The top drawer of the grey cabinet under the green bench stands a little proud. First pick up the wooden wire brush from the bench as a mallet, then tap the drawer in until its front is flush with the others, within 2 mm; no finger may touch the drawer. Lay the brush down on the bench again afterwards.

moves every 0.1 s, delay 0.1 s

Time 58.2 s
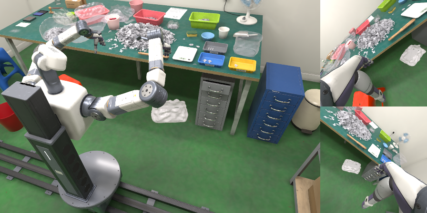C544 R496676530500600500534500594096t515488623i521606624m504606625r487607622l472604602e487658430 L388700609500600500466500406096t515512623i521394624m504394625r487393622l472396602e305687576

hold
B500498497
B500491488
B500481475
B500471461
B501463450
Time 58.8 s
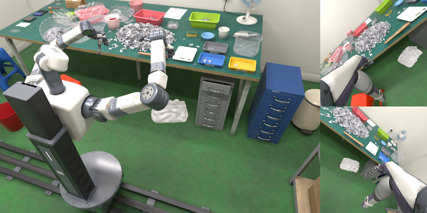C544 R503676522501600500539500592096t515488623i521606624m504606625r487607622l472604602e489657424 L399700607501600500461500408096t515512623i521394624m504394625r487393622l472396602e312687576

B503456441
B505449432
B508444426
B512441422
B516440420
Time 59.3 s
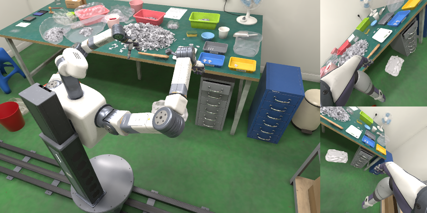C544 R539676478500600500559500581096t515488623i521606624m504606625r487607622l472604602e502658388 L458700584500600500441500419096t515512623i521394624m504394625r487393622l472396602e362687576

B518442422
B521445423
B523450427
B523456434
B521464444
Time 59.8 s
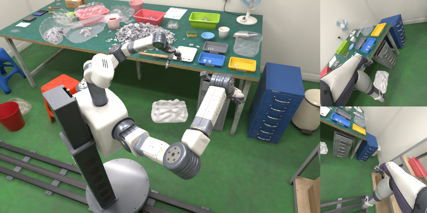C544 R572677424500600500579500561096t515488623i521606624m504606625r487607622l472604602e510658347 L523700549500600500421500439096t515512623i521394624m504394625r487393622l472396602e428687566

B519471453
B515479465
B509487478
B503495491
hold
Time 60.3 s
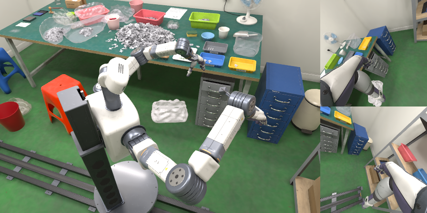C544 R582677398500600500586500550096t515488623i521606624m504606625r487607622l472604602e511658327 L550700528499600500414500450096t515512623i521394624m504394625r487393622l472396602e463687556

hold
hold
hold
hold
hold
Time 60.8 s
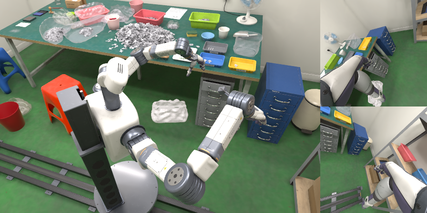C544 R581677398500600500586500550096t515488623i521606624m504606625r487607622l472604602e510658327 L550700529500600500414500450096t515512623i521394624m504394625r487393622l472396602e464687556

hold
L494502510500498500500t500489501i500511501m500512500r500512500l500509504
L487504521501496501500
L480506533502494501500t500487501i500513501m500512500r500512500l500507504
L476507538502494501500t500495500i500503500m500501500r500506500l500504502
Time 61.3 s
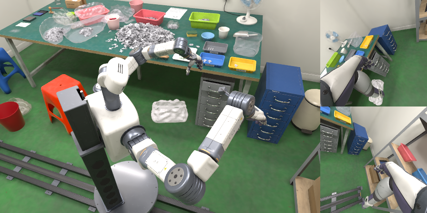C544 R582677398500600500586500550096t515488623i521606624m504606625r487607622l472604602e511658327 L547701534499600501415500447082t515502624i521405625m504404625r488404622l472404606e461687558

L472508544502493501500t500487501i500506501m500504500r500506500l501505503
L469509548502492502500t500496500i500503500m500505500l501506502e466505516
L469509550502491502500t500497500m500505500r500504500e463504515
L469509550502491502500i500501499m500504500r500502500
L469509549503491501500t500495500i500501500
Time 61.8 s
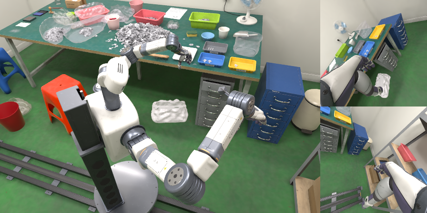C544 R581676399500600500586500550096t515488623i521606624m504606625r487607622l472604602e511658327 L533705557497600504423500436068t515494625i521411626m504411625r488411622l474413610e446691566

L468509550503491501500t501479498i500509500m500506499
L468509551503491501500t500494500i500504500m500502500
L468509551502491502500t500506500i500499500m500499500
L469509551502491502500t499513500
L469509550502491502500e473502503
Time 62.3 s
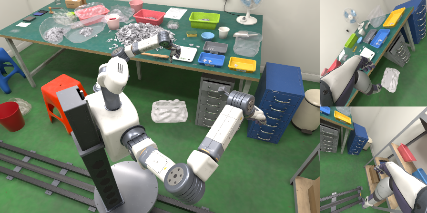C544 R581676399500600500586500550096t515488623i521606624m504606625r487607622l472604602e511658327 L518709582494600507434501425059t515488625i521414626m504413625r488412622l474414610e431694571

L469509550503491501500e473501502
L469509550503491501500
L469509550503491501500
L469509550503491502500
L469509550503491502500
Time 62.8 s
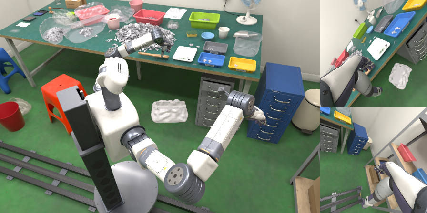C544 R581676399500600500586500550096t515488623i521606624m504606625r487607622l472604602e510658327 L504714608491599510446504416066t515493624i521413626m504412625r488412622l474414610e419696572

L469509549503491502500
L469510550503491501500
L469511550503492501500e493500500
L469513549502492501500e495500500
L469515549502492501500e498501500
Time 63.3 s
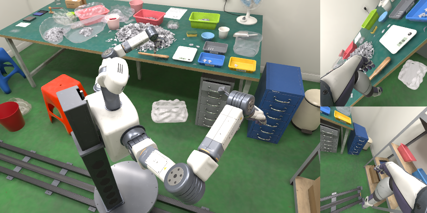C544 R581676399500600500586500550096t515488623i521606624m504606625r487607622l472604602e511658327 L489719633486598512459506409066t515493624i521412626m504412625r488412622l474414610e414698572

L471517547503493501500e501503500
L473520544503494501500
L477520537502495501500
L481519531501496501500
L487516522
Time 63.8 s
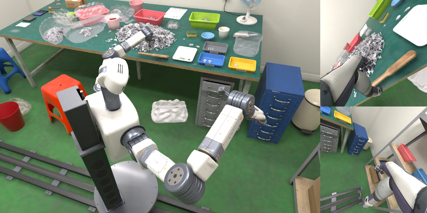C544 R581676399500600500586500550096t515488623i521606624m504606625r487607622l472604602e510658327 L477728655483598513469508405066t515493624i521412626m504412625r488412622l474414610e414699572

L491513516501499500500
L495508508501499500500
hold
L500500500
hold
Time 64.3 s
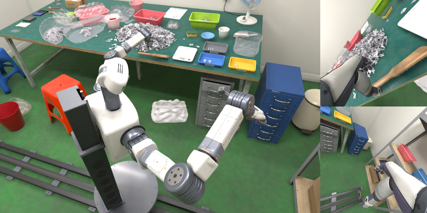C544 R581676399500600500586500550096t515488623i521606624m504606625r487607622l472604602e510658327 L473732660483598514471508405066t515493624i521412626m504412625r488412622l474414610e416701572

hold
L500508500t500493500i500503499m500505500r500505500l499500499
L501515500l499500499
L500522499500499500500i500504500m500505500r500505500l499500499
L500523499t500495500i500506500m500505500r500505500l499498499
L500522499501499500500t500496500m500505500r500505500l499497498
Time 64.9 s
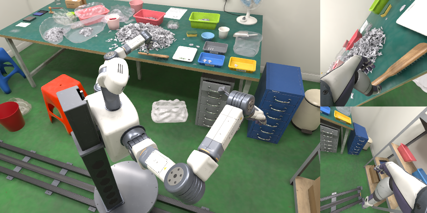C544 R581676399500600500586500550096t515488623i521606624m504606625r487607622l472604602e510658327 L473738660483598514471509405055t515487624i521416625m504417625r488417622l474418611e416702572

L500518499t500496500i500505500m500505500r500505500l499493498
L500512500t500497500i500505500m500505500r500505500l499492498
L500507500t500497500i500505500m500505500r500505500
Lt500497500i500505500m500505500r500505500
Lt500497500i500505500m500505500r500505500
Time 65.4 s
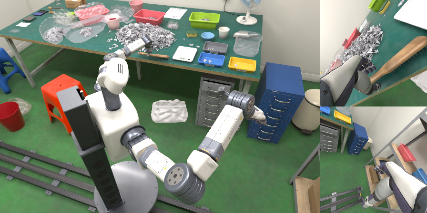C544 R581676399500600500586500550096t515488623i521606624m504606625r487607622l472604602e510658327 L473745660483597515472509404042t515482624i521425625m504425625r488425622l473411609e415705572

L500500500t500496500i500504500m500505500r500505500
Li500504500m500505500r500505500
Lt500502500i500504500m500505500r500505500
Li500504500m500505500r500505500
Li500504500m500505500r500505500
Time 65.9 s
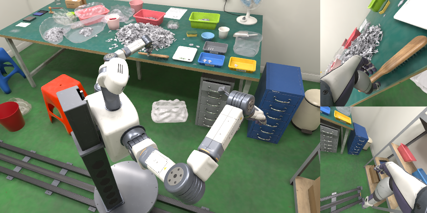C544 R581676399500600500586500550096t515488623i521606624m504606625r487607622l472604602e510658327 L473745660483597515472509404032t515479624i521431625m504433625r488433622l472410609e414705572

Lt500501500i500504500m500505500r500505500
Li500504500m500505500r500505500
Li500504500m500505500r500505500
Li500504500m500505500r500505500
Li500504500m500505500r500505500
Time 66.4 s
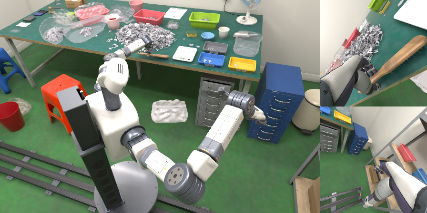C544 R581676399500600500586500550096t515488623i521606624m504606625r487607622l472604602e510658327 L473745660483597515472509404027t515481624i521437625m504440625r488440622l472410609e415705572

Li500505500m500505500r500505500
Li500505500m500505500r500505500
Li500505500m500505500r500505500
Li500505500m500504500
Li500505500
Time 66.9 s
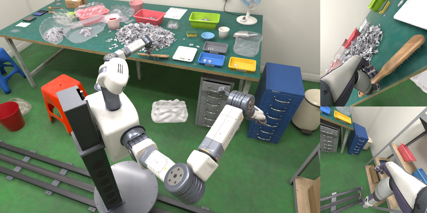C544 R581676399500600500586500550096t515488623i521606624m504606625r487607622l472604602e510658327 L473745660483597515472509405020t515481624i521444625m504448626r488448622l472410609e415705572

Lt500497500i500502500r500504500l500499500
Lt501480496i500507496m500505497l500501500
Lt503464489i499515492m500509495
Lt505455481i498521488m501513492r501506497l500501500
Lr501507496
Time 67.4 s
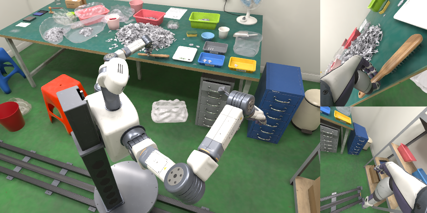C544 R581676399500600500586500550096t515488623i521606624m504606625r487607622l472604602e510658327 L473745660482597515472509405014t516477624i522448625m503449625r488451622l472414610e415705572

Lt504456481i497524488m502516492
hold
Li497525487r501505498
Lt503456480r501503499
L501499500
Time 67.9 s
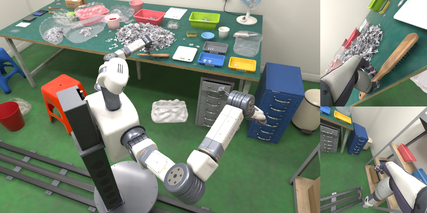C544 R581676399500600500586500550096t515488623i521606624m504606625r487607622l472604602e510658327 L473745660482597515472509405013t517476624i521447625m505449626r488454621l472415610e415705572

L500492499
L500483497500499500500
L498473492499498499500
L497468485498497498500e489486500
L495470472497495496500t501456480m500516490
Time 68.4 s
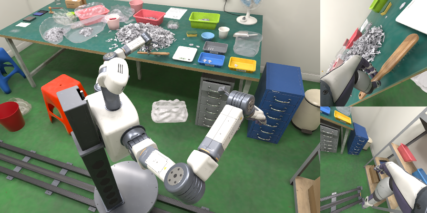C544 R581676399500600500586500550096t515488623i521606624m504606625r487607622l472604602e510658327 L473738658483598514473509404013t517476624i522447625m505449626r488454621l473415610e414704572

L494477459495491494500
L493487449493488492500
L493495445491487492500
L493500444491487492500
L493501444491486491500
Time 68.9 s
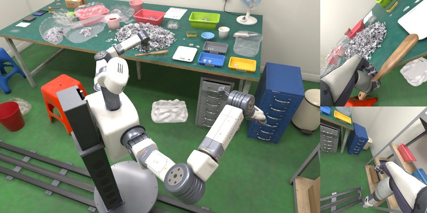C544 R581676399500600500586500550096t515488623i521606624m504606625r487607622l472604602e511658327 L470730636492600502490501400013t517476624i522447625m505450626r488454621l473415610e401701571

L494504446491485490500
L495509449490485490500
L498514456490485490500
L500519461489485490500t500456480m501516490r500502499
L503524468490485490500
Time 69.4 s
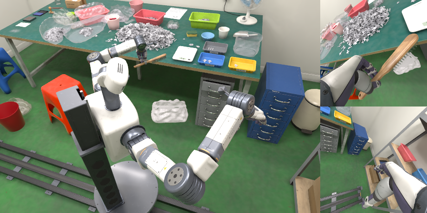C544 R581676399500600500586500550096t515488623i521606624m504606625r487607622l472604602e511658327 L467734611509599487514486402013t517476624i522447625m505450626r488454621l473415610e389701568

L504528473490484491500
L506532478490484491500
L507534483490485490500
L508538488491485490500
L509540492491485490500
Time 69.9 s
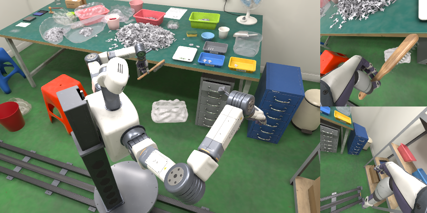C544 R581676399500600500586500550096t515488623i521606624m504606625r487607622l472604602e511658327 L470749599529593476535466413013t517476624i522447625m504450626r488454621l472415610e385702567

L511544495491485490500
L512547497491485490500
L512547499492485490500
L512548500491485490500t499456480m502517489r500501500
L513547500491485490500e511508504
